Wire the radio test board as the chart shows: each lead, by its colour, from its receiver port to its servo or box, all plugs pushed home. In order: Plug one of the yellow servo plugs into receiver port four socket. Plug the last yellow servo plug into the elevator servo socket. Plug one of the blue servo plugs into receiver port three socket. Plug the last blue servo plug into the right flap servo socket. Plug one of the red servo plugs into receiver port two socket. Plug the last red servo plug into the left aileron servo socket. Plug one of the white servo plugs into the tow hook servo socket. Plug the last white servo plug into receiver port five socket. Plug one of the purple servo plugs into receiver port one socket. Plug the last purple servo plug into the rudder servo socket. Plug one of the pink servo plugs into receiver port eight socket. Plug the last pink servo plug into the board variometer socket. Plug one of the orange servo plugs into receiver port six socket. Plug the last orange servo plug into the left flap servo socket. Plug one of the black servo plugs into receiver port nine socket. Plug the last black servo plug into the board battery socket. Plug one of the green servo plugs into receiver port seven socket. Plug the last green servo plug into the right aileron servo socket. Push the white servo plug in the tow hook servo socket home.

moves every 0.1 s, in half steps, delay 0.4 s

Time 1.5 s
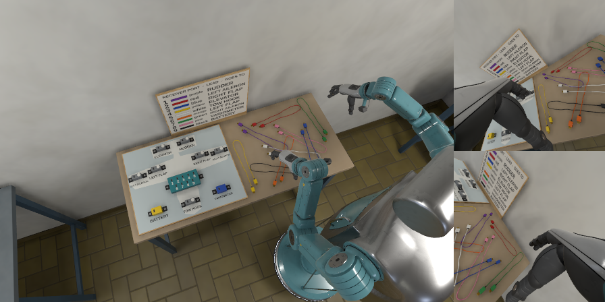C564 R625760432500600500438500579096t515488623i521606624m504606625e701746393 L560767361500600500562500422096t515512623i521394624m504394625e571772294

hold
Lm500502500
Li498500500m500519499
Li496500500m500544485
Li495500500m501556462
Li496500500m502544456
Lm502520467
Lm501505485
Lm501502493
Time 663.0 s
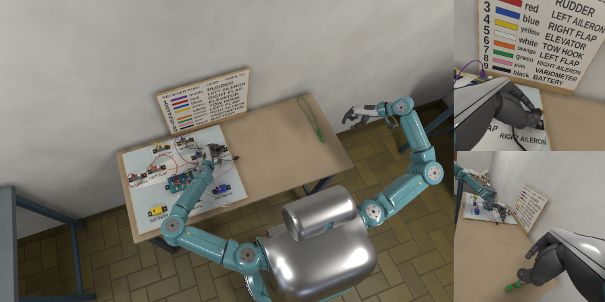C564 R638778416472595486415482550015t515526624i515568626m507544574e697768354 L492825411564557552563500423004t517466625i516439626m506456567e450783302

hold
Lt499495498i500504499
L500508500495500497500t499496498i500503499
L500508500492500495500m500501501
L500506500501500503500t499497499m500501502
L501506498510500511500
L501506498504500505500i500502499
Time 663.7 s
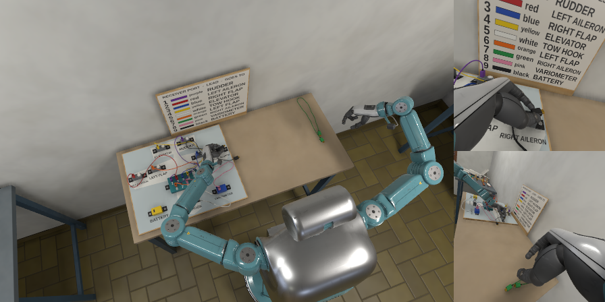C564 R638778416472595486415482550015t515526624i515568626m507544574e697768354 L492825411564556552563500423004t517466625i516439626m506456568e450782302

L499506502493500493500m500500501
L499504502494500494500
L500502500501500503500m500500501
hold
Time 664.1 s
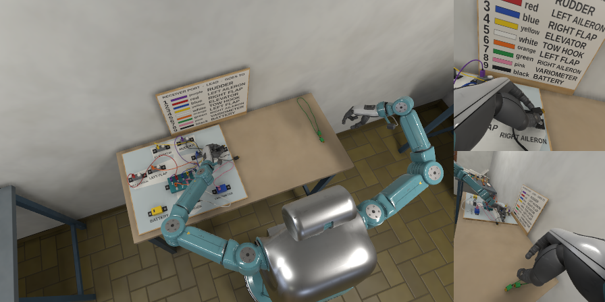C564 R638778416472595486415482550015t515526624i515568626m507544574e697768354 L492826411563557553563503423003t517466624i516438625m506457569e450784301

hold
Lt498497500i500503500
Lm500500501
hold
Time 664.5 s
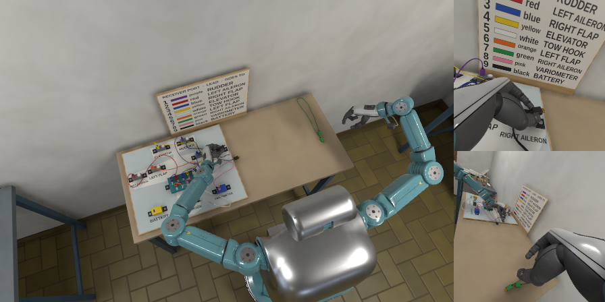C564 R638778416472595486415482550015t515526624i515568626m507544574e697768354 L492826411564557552563500422004t517466625i516438625m507457570e450783302

hold
Lt499495498i500504499
Lt500489496i501510497m500500499
L500498500t501483494i503516495m500500497
L500490500t501481493i503519493
L500478500t501484494i503516494m500500497
L500472500t500490497i501510497m500500497
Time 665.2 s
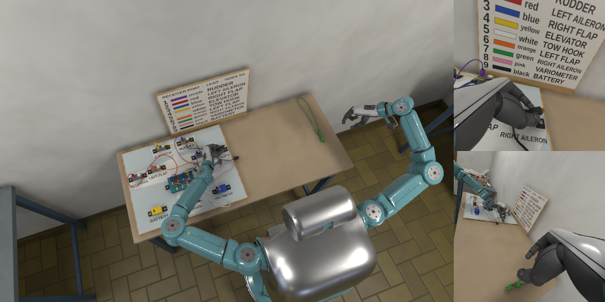C564 R638778416472595486415482550015t515526624i515568626m507544574e697768354 L492826411563557552563500423003t516465625i515439626m507457571e450783302

L500480500t500492498i501508498m500500497
Lm500500497
Lm500500497
Lm500499498
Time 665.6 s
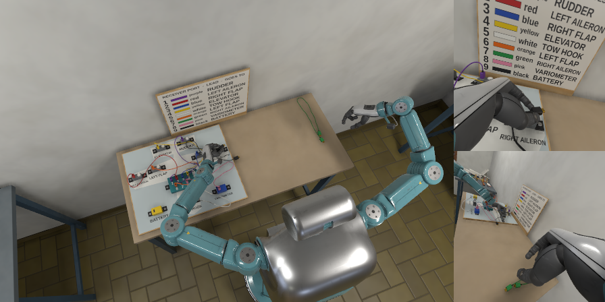C564 R638778417472595486415482550015t515526624i515568626m507544574e697768354 L492823411563557552563500423002t516465624i516439625m507457567e450781302

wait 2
L498478499
L498456496e494464494
L492436490496502507500
L486426484492504514500
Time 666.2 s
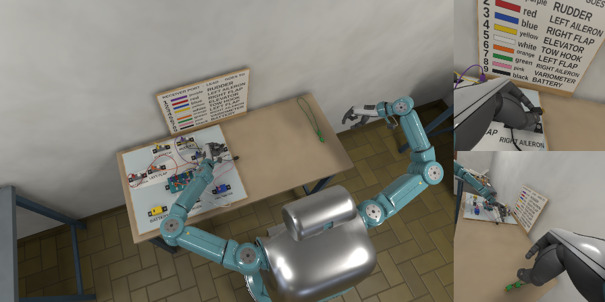C564 R638778417472595486415482550015t515526624i515568626m507544574e697768354 L492822411563557552563500423003t516465625i515439626m507456563e450780301

L482428477486504522500t501490497i502510497m500499499
L477438469482504529500t501491497i502509497
L476450466483506532500t501490497i502510497
L476462466483508532500t501488496i501511496
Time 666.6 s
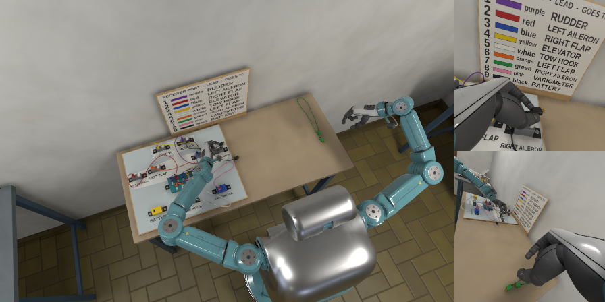C564 R638778417472595486415482550015t515526624i515568626m507544574e697768354 L491814410563559551563501422003t516465625i515439626m507456563e449773300

Re500502500 L475470465481508531500t501490497i501510497e504458486
L475476465481506531500t501491497i501509497
L476480466480506532500
L475486465480506532500
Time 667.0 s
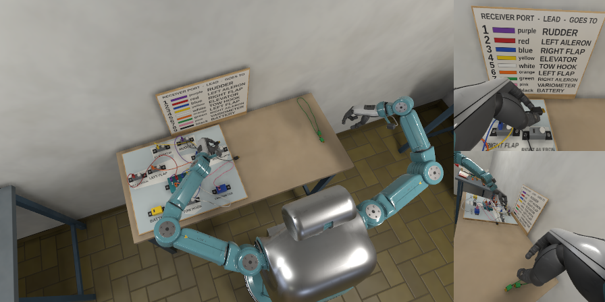C564 R638778417472595486415482550015t515526624i515568626m507544574e697768354 L485800403549577541559505419003t516465625i516439626m507455563e448758295

L476488466481508531500
L475492468483506532500
L475494468483506532500
L475498468481506531500
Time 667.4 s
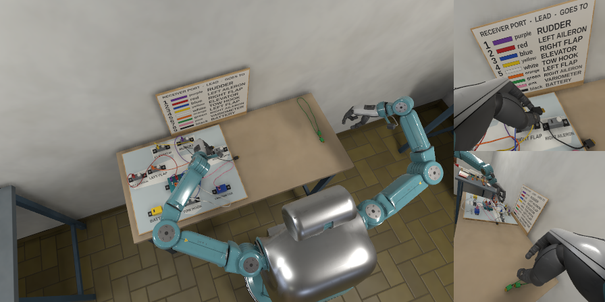C564 R638778417472595486415482550015t515526624i515568626m507544574e697769355 L479795395531591527554507416003t516465624i515439625m507455563e449752293

L478500467481506531500e505482496
L478504467482506533500e507480500
L479504470482506533500e506482499
L479506470481506531500
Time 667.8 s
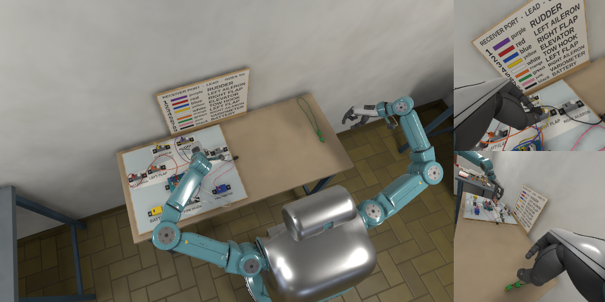C564 R638778417472595486415482550015t515526624i515568626m507544574e697769355 L472794387509599514548508413003t516465624i515439625m507455563e450748291

L479510470481506531500
L480514471481506531500
L483516475481506531500
L486518477483506532500
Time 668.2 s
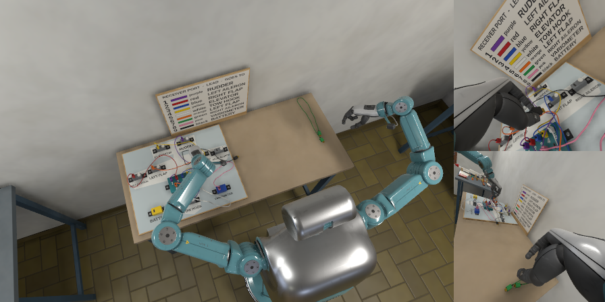C564 R638778417472595486415482550015t515526624i515568626m507544574e697769355 L466795380485599500542507409003t516465624i515439625m507455563e451745291

L488522481483506532500e503506521
L492524486482506529500
L495516492488504519500
hold
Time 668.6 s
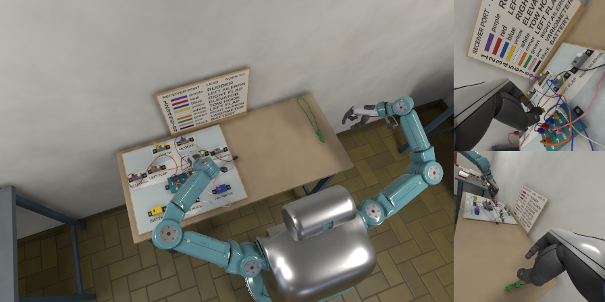C564 R638778417472595486415482550015t515526624i515568626m507544574e697769355 L461797373463592489537503407003t516465624i515439625m507455563e452744293

hold
hold
hold
L497512505499498502500
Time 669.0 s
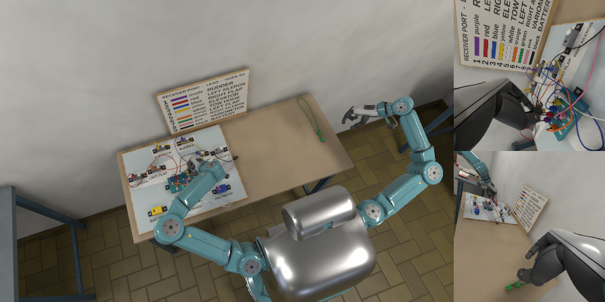C564 R638778417472595486415482550015t515526624i515568626m507544574e697769355 L459801371447583482533500406003t516465624i515439625m507455563e452745297

L495524508497498505500
L495528511495498504500
L495528511495498504500e502516523
L496540507e497530520
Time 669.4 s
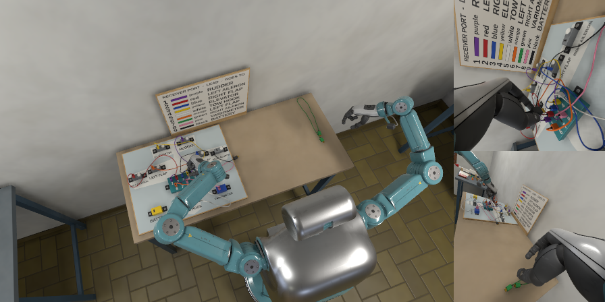C564 R638778417472595486415482550015t515526624i515568626m507544574e697769355 L459801371447583482533501406003t516465624i515439625m507455563e453745297

L498550503e493534512
L499546502e497526512
L500538500e499514509
L503532499
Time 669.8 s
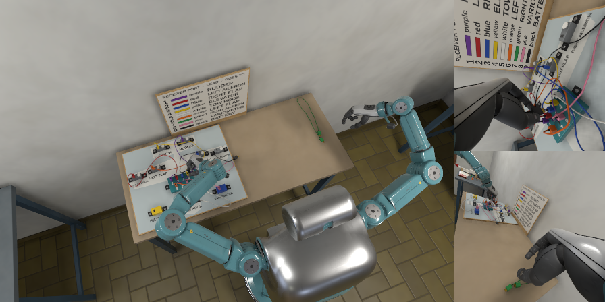C564 R638778417472595486415482550015t515526624i515568626m507544574e697769355 L458807373445580478535499406003t516465624i515439625m507455563e453749302

L503526499
L504518498
L502510497
L504506493
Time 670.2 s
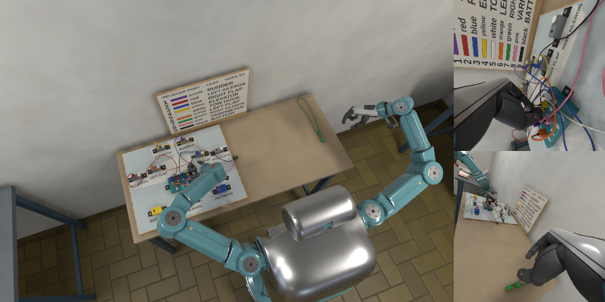C564 R638778417472595486415482550015t515526624i515568626m507544574e697769355 L458817373445580478535499406003t516465624i515439625m507455563e453753304

L504502490t499491497
L504500490
L503500492
hold
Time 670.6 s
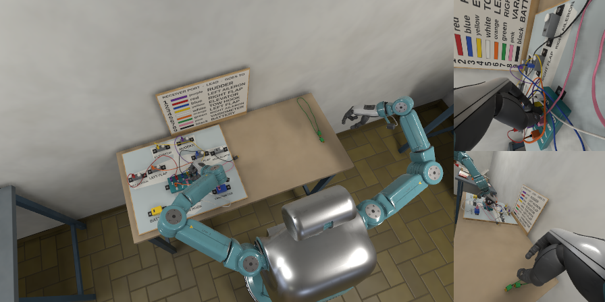C564 R638778417472595486415482550015t515526624i515568626m507544574e697769355 L458820372445580478535499406003t516465624i515439625m507455563e453754305

hold
hold
hold
hold
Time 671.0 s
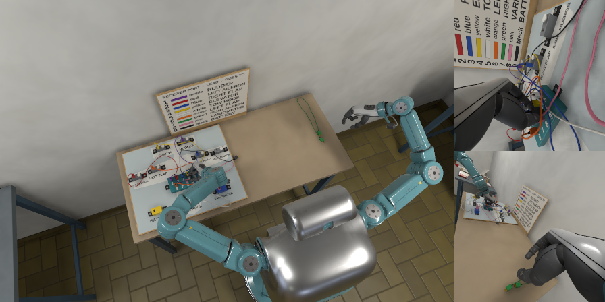C564 R638778417472595486415482550015t515526624i515568626m507544574e697769355 L459820371445580478535499406003t515465624i515439625m507455563e452754304

L501504498510506504500e491516485
L502508497520510505500
L500508496516506505500e487524480
hold
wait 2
